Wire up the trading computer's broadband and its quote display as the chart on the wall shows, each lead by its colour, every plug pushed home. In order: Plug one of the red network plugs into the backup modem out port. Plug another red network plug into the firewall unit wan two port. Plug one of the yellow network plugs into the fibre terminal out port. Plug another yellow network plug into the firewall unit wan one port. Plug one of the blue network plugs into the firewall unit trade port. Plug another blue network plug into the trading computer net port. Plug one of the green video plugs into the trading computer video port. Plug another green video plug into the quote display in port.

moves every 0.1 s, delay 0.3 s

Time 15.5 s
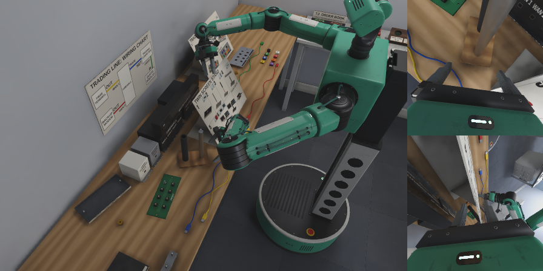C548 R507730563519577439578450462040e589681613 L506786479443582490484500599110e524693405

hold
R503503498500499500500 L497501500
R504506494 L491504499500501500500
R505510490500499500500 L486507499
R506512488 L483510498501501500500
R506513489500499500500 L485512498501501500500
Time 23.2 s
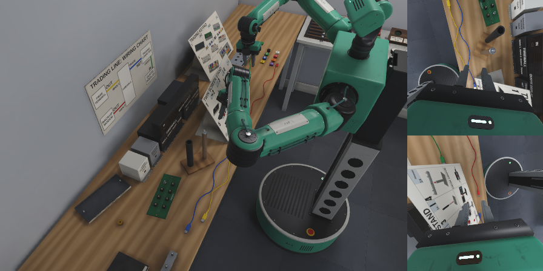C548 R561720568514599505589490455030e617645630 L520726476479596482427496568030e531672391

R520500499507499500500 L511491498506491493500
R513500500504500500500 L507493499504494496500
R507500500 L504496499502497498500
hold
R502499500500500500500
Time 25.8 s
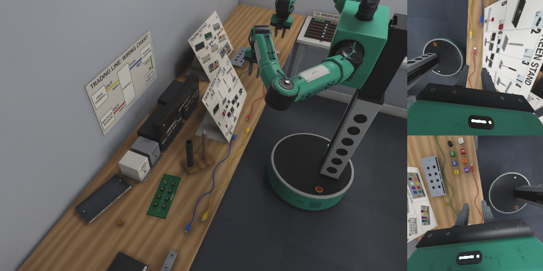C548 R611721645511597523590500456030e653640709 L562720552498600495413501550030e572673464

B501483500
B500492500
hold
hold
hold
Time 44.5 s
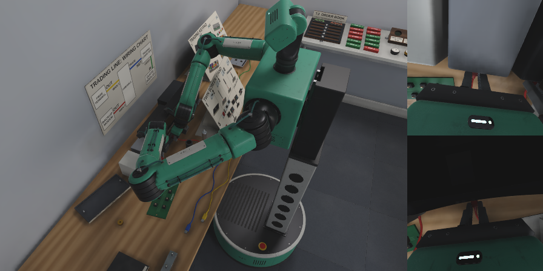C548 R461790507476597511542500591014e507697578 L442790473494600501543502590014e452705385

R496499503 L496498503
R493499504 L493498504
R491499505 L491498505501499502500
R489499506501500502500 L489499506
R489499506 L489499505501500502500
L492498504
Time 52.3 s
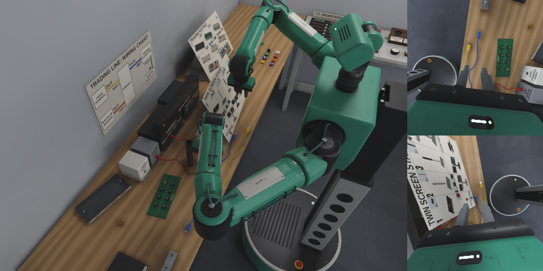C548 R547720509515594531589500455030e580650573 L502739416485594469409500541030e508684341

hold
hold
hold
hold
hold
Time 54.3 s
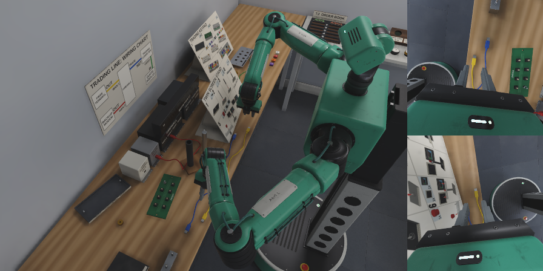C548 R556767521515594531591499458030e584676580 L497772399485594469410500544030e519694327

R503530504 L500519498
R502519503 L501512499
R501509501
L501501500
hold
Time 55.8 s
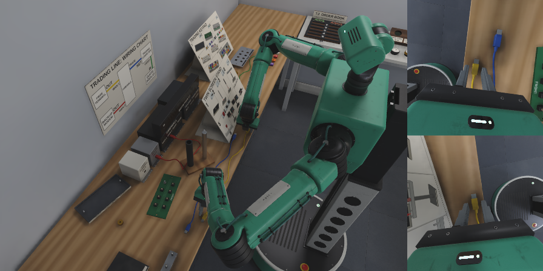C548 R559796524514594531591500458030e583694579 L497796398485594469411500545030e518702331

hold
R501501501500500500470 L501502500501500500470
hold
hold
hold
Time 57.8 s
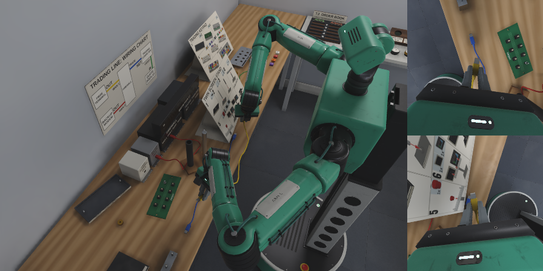C548 R546759511496594534599500511014e577670572 L494758405471594482446499584014e521688324

R487464485500482501500e500475492 L498463508500518501500
R488464485500481501500e502477494 L498463509500518501500
R488464486500482500500 L499463509499518500500
R488463486500482500500 L499462509500518500500
R487463485500482500500 L498463509500518501500
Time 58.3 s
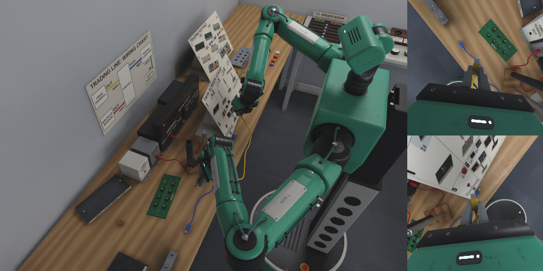C548 R539741504485594531591501541014e577656568 L493740408467594492474499597014e524683321

R488463484500482500500 L499464508500518501500
R488463484500482500500 L499463508500518500500
R488463485500482501500 L499462508500518500500
R488464485500482500500 L499463509500518500500e499489502
R488465486500482500500 L499465509500517501500e499488502
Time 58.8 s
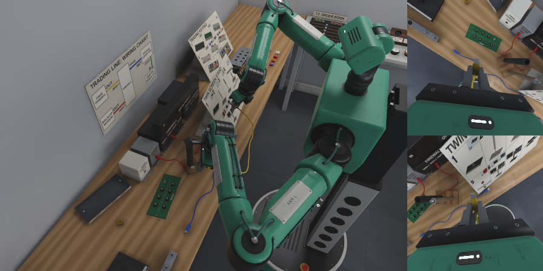C548 R531719495475594524570500572014e578647565 L491719413466594504512500599014e526678319

R489466486500483500500 L499466508500516501500
R492471488500486501500e502490495 L500471506500514500500
R494480492500490501500e501493496 L500480505500510500500
R497488495500494500500e500497498 L501488504500506500500
L501495502
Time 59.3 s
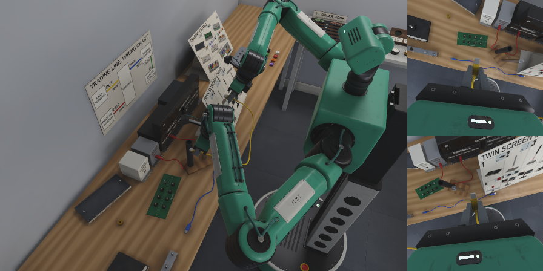C548 R525703488470594516547500588014e580640563 L490703417468594513538500592014e525673320

hold
hold
hold
hold
hold
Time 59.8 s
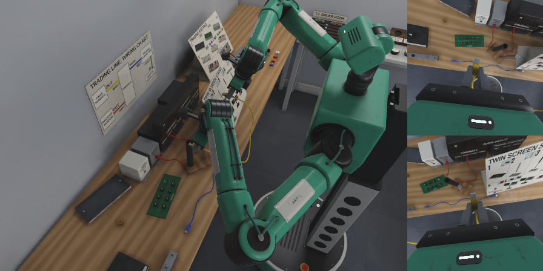C548 R524700486469594515542500591014e580639562 L490700417469594515543499590014e525672321

R501500501 L503499501
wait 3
B502500500
B509501500
B520503500
B531504501
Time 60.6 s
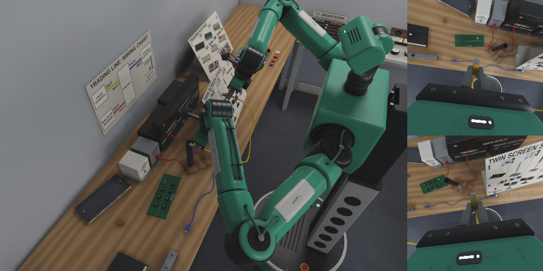C548 R524701486469594515543500590014e580639562 L491700418469594515543500590014e525672321

B539505501
B546506501
B551506500
B554507501
L503498500 B555507501
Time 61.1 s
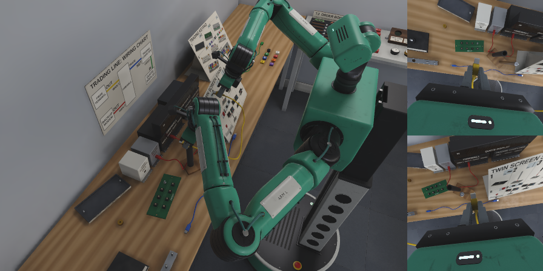C548 R509701491469594515542500591014e562640567 L476700422469594515543499590014e508672326

B554507501
B550506501
B545506501
B536504500
L504498500500500501500 B528503500
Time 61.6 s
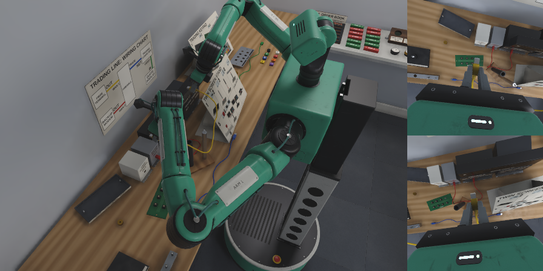C548 R481701499469594515542500591014e535639576 L448700430469594515542499591014e481672334

B518502500
hold
hold
hold
hold
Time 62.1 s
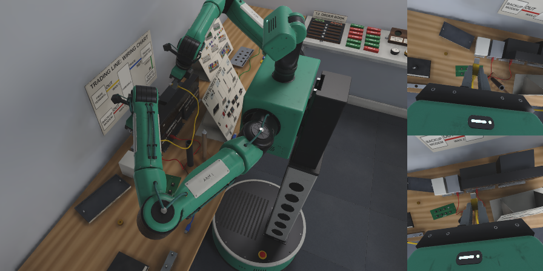C548 R466701504469594515542500591014e522639580 L433700435469594515542500591014e469672338

hold
hold
hold
hold
hold
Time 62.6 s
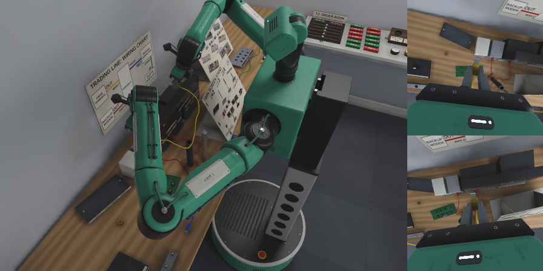C548 R467701504469594515542500591014e522640580 L434700435469594515542500591014e469672338

hold
hold
hold
hold
hold
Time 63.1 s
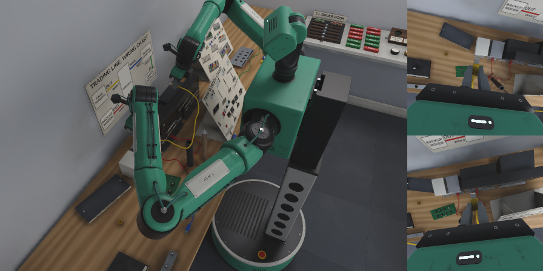C548 R467701504469594515542500591014e522639580 L434700435469594515542500591014e469672338

R501499501 L501499501
R495499504 L495499504
R487500507 L487500507
R474501513 L475501513
R464502517 L464502517
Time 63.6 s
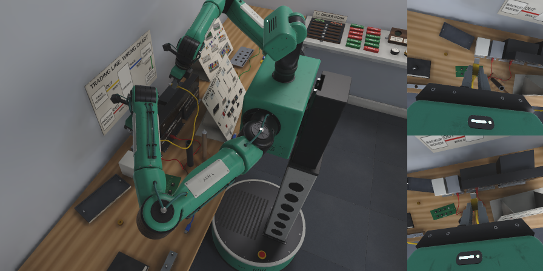C548 R467701504469594515542500591014e522640580 L434700435469594515542500591014e469672339

R460504519 L460504519
R462508519 L462508518
R471518515500500500500 L472518514e488501515
R482528509 L484530509
R495538501e491519499 L498538505
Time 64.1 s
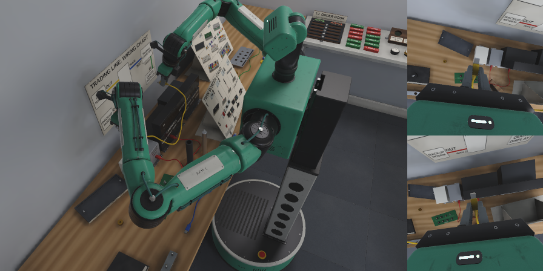C548 R449702512469594515542500591014e519646580 L417702443470594515542500591014e460672349

R506542494499500500500e492518499 L511542502
R515542486499500499500 L523540501
R522538480499500499500 L533536502
R526535475499500499500 L539534503
R528534474499500498500 L540533503
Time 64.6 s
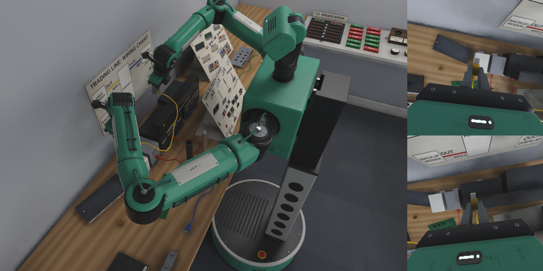C548 R444721514470594514542500591014e514655579 L413721446469594514542500591014e459678349

R526536475498500498500 L539534503500500499500
R521538479498500498500 L535535503
R514542487499500498500 L525539503e498512503
R507546494499500498500 L517544502e497514505
R502549498 L509547501e497516505
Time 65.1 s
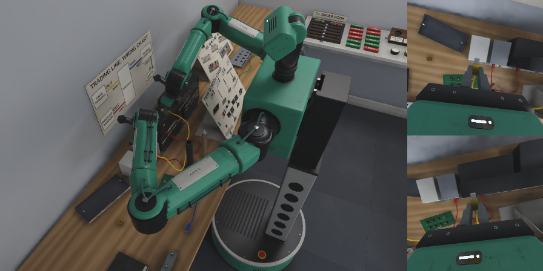C548 R457744499473596512542501591014e508665574 L434742448469594514542500591014e461684347

R500550500 L505549500e497518506
R499549500500500502500 L503549500e497520507
R500548499501500503500 L502549500e496520509
R499542497502500504500 L502546500
R498534496502500504500 L501539500
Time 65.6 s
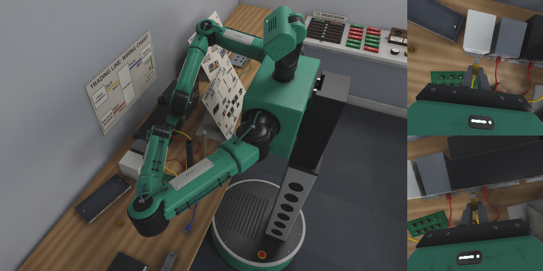C548 R458768497475596511542500591014e504681570 L438766448469594514542500591014e459693350

R498525496501500503500 L498528501
R498516497501500502500 L496518503500499500500
R499509498 L496508504
R500504499 L496502503500500500500
R500501500
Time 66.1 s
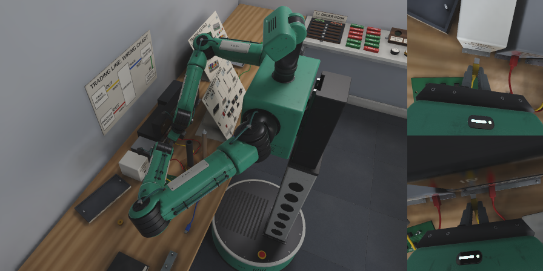C548 R457787495470594514542500591014e501692564 L437787448469594514542500591014e458702354

hold
hold
hold
hold
hold
L500498500
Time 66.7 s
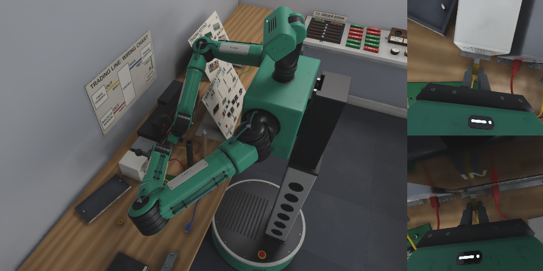C548 R456789495469594515542500591014e501693564 L435789449469594514542500591014e457702355

R501498501
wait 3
L502499501
hold
R500500500 L500499501
R499500499 L498499502499500501500
R497500499 L496500503498500501500
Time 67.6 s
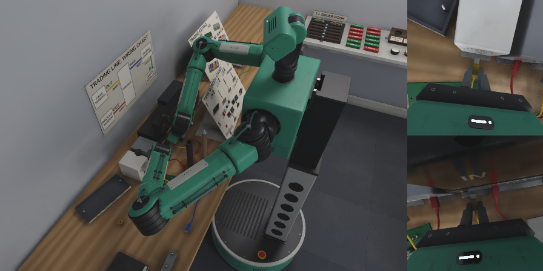C548 R456789495469594515542500591014e501693564 L435789449469594514542500591014e457702355

R495500501500500501500 L495500504
R495500503 L494499504500500501500
R495499503500500501500 L494499503
R495500503 L495499502
R496500502
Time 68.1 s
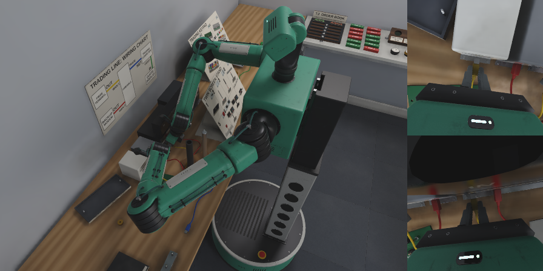C548 R454790495469594515542500591014e501694563 L432789450468594513542502591014e456702357

hold
L499499502
hold
R497500502 L498499503
R494500503 L495499504
R492500504 L492499505e496497506
R490500505 L491499506
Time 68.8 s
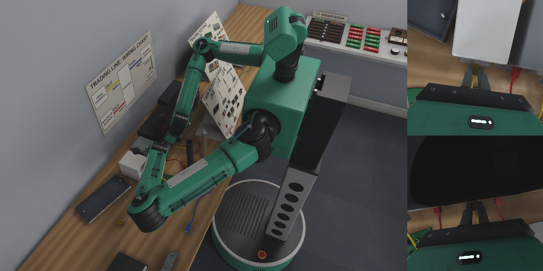C548 R453790496469594515543500590014e501694563 L431789451468594513542502591014e456703358

R489500505 L491499505
R491500504 L492499505501500502500
hold
hold
L495499504
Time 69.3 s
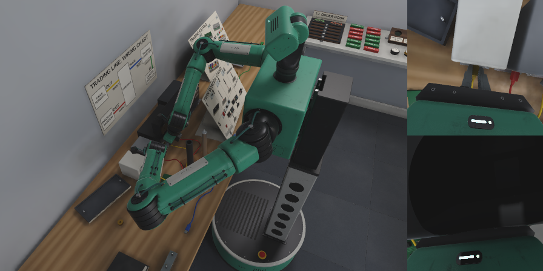C548 R451790496470594515543500590014e501694563 L429789452468594512542502591014e454702359

L494499504
hold
hold
R498500502 L498499502
R502500500 L502499500
R503500499 L503499500
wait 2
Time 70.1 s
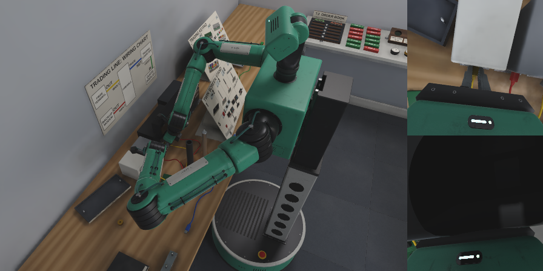C548 R451790496469594515543500591014e501694563 L429789452468594513542502591014e455702359

R502500500500499500516 L503498501500500500516
hold
R502499500
L503498500
hold
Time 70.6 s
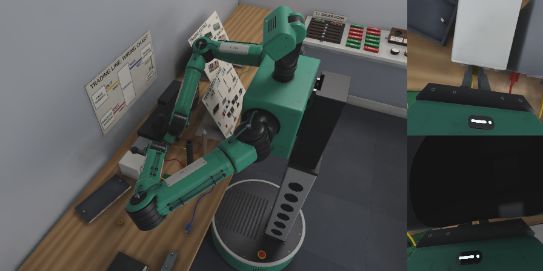C548 R452790496468594515542500591030e501694563 L429789452467594513542502591014e455702359

hold
hold
hold
hold
hold
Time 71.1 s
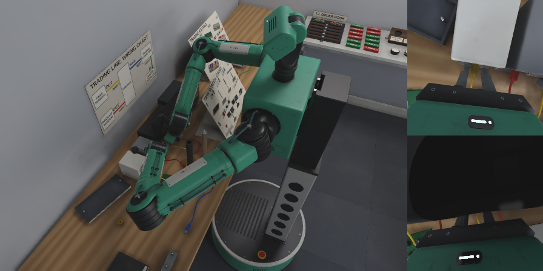C548 R452790496468594515542500591030e501693563 L430789451467594513542502591030e455702358

R503494500 L502496500
R505487500 L503492500
R506475502 L504484499
R507464504499499501500 L505477499
R508455507498498501500 L505469499
R509450510498497500500 L504464499e501484495
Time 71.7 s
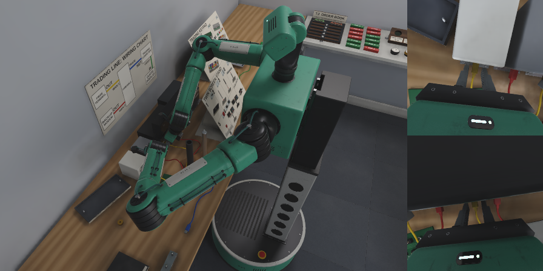C548 R453782496468594515542500591030e501690565 L431784451467594513542502591030e455701357

R507448510499497500500 L503460499e501482495
R506446508499498501500 L503458500e502484493
R506446507 L503457499e502483495
R507447508500499500500 L503458499
R507447511 L502460499500499501500
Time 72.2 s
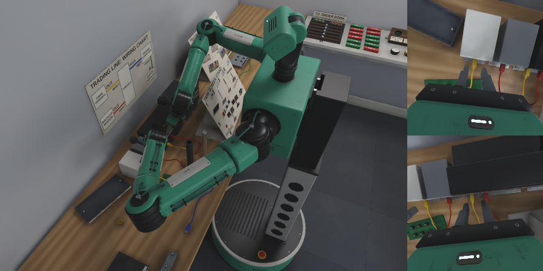C548 R457758500466593510538503593030e507672575 L432766450467594513542502591030e457693353

R509451515500501499510e518470514 L503465499500498500500
R510459518499504498500 L503472498500495500500
R511469519498507496500 L504481495500491500500
R513482521497511493500 L503490493500489499500
R514491523496514492500 L503496492500487499500
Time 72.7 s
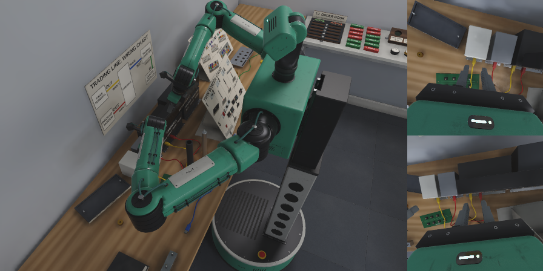C548 R461730508468594510541504591040e516656583 L434746449466593511536502593030e458685350

R515497523495515491500 L504498492500486499500
R515498523495515491500 L504498492500485499500
R515498523495516491500 L504498492500485499500
R515498523494516491500 L505499492500486499500
R515498523494515491500e517504516 L505499491500486500500e499497501
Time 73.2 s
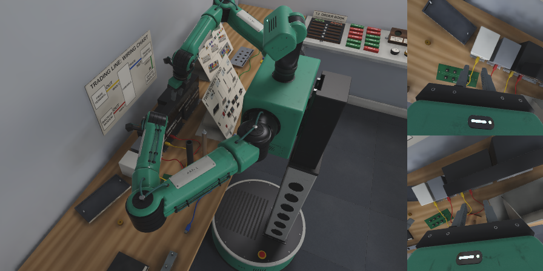C548 R468726518484598508561503579040e525656592 L435744445466594504514501599030e459685350

R515497523495515491500 L504498492500486500500
R515497523495516491500 L504497492500485499500
R515497523494516491500 L504498491501485499500
R515497523494515491500 L505499491501486499500
R515497523495515491500 L505499492500486499500
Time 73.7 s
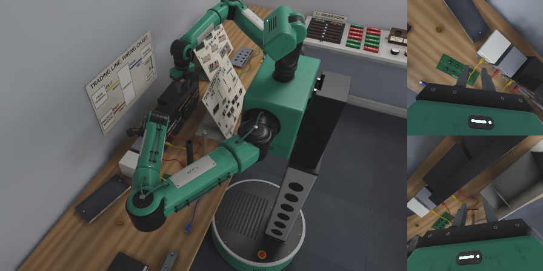C548 R476725532503600499583498555040e534658601 L437744440468594495484500599030e459684349

R515497523495516491500 L505498492500485499500
R515497524494516491500 L504498492500485499500
R515497524494515492500e522505513 L505499491500486499500
R515497524494515491500e522504512 L505499491500486499500
R515496523494515491500 L505498492500486500500
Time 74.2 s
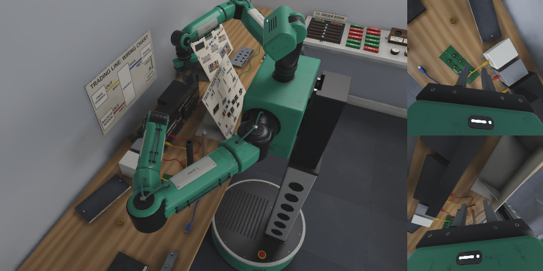C548 R483724543516598486594489532040e546662609 L438743436471595489461499592030e459685349

R515497524494516491500 L505498492500485499500
R514497525494515492500 L505498492501485499500
R515496525494515491500 L504498491501486499500
R515495524494515491500 L505498491500486499500
R514496524494515491500 L505499491500486499500
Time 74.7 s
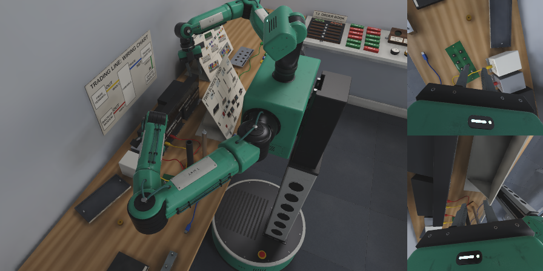C548 R490722556525592469597476506040e560665616 L440743431476596482437499578030e460685348

R513496524494515492500e521504506 L505499492500486500500e501497499
R514496524494515491500 L504499492500486500500
R513496523495515492500 L505498493500487499500
R512497521495514492500 L505499494500489499500
R509497517496510494500 L503499495500492500500
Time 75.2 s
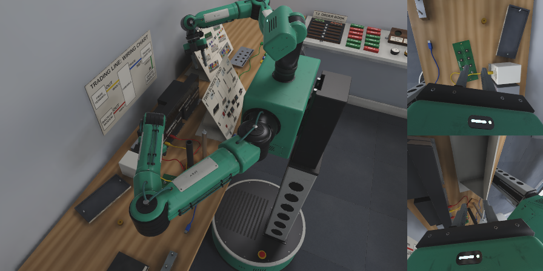C548 R498720570527582449589458481040e573669620 L443742426483596477417499556030e461685346

R506498510497506496500 L502499496500495500500
R503498504
L501499499500499500500
hold
hold
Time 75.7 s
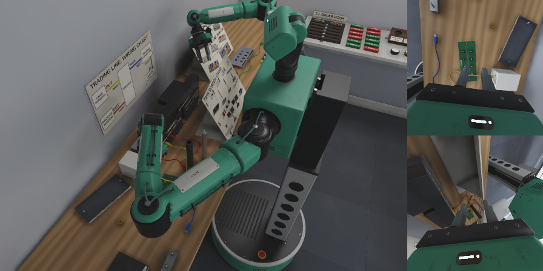C548 R502719577526576441582450472040e580671621 L444742424486596475412500547030e462685345

hold
hold
L500500499
R501500498
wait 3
B497500500
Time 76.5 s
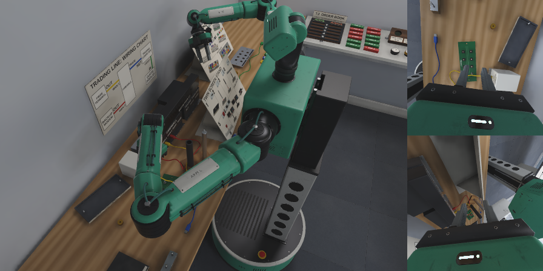C548 R502719576526576441582450472040e580671621 L443742424487596475412500547030e462685345

B487500500
R503498499 B472501500
B459501500
R506496497 B449501500
L503498498501500500500 B442501500
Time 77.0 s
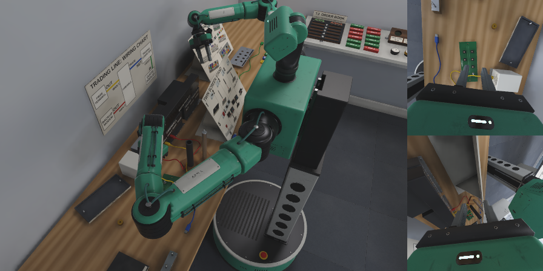C548 R508720573526576441582450472040e585671618 L450743421487596475412500547030e468685342

B439501500
B442501500
B448501500
B457501500
L500500500 B470500500
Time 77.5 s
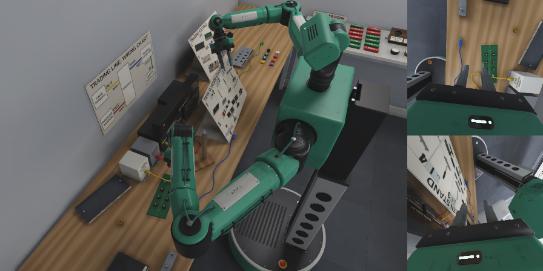C548 R537719559526577441582451472040e612671605 L479742407487596476412500547030e495685329

B483500500
hold
hold
hold
hold
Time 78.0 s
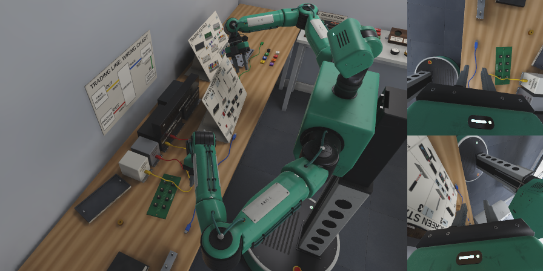C548 R547719555526576441582450472040e624671599 L488742402487596476412500547030e507685323

hold
hold
hold
L500501499
L499505496
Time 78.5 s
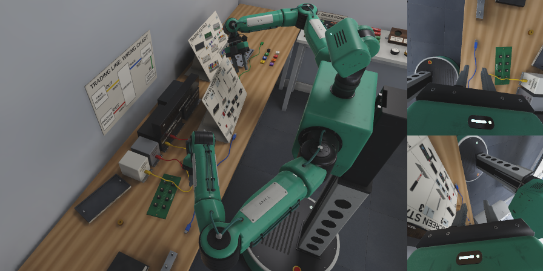C548 R547719555526577441582451472040e625671599 L489742402487596476412500547030e508685323

L497512492500499500500
L494522486501498500500
L491532482501497500500
R501499499 L489538478501497500500
L488542478501497500500
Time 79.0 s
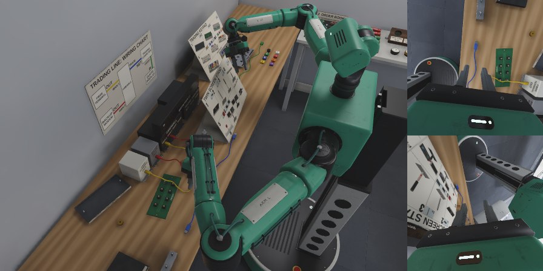C548 R547719555526576441582450472040e625671599 L486750398488596476411500545030e510687320

L490544481
L493545485500499500500e501509500
L496544490500499500500e497509504
L498541494e496511505
L500532496e496509505
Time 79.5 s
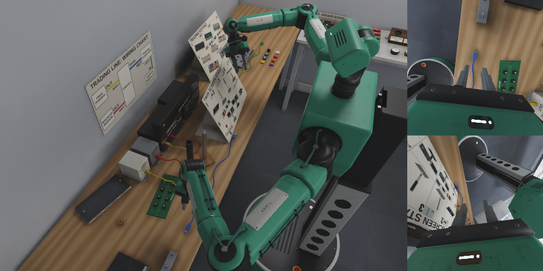C548 R547719555526577441582450472040e625671599 L481771389489597476409500542030e514692316

L501520497
L501508499
L501502500
hold
hold
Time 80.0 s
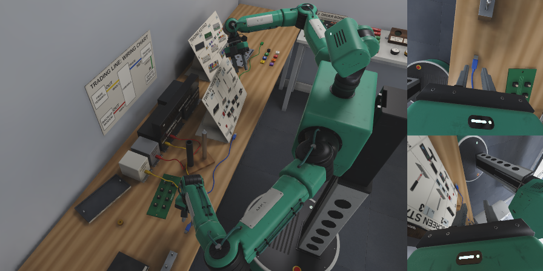C548 R547719555526577441582450472040e625671599 L480786387489597476409500541030e513696318

L501503500
L502508501
L502513501501501500500
L501516501
L502515500
L502513500
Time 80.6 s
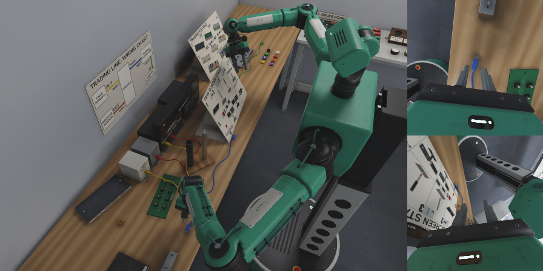C548 R547719555526576441582450472040e625671599 L480789387489597476409500541030e512697319

L501508500
L501505500
hold
hold
hold
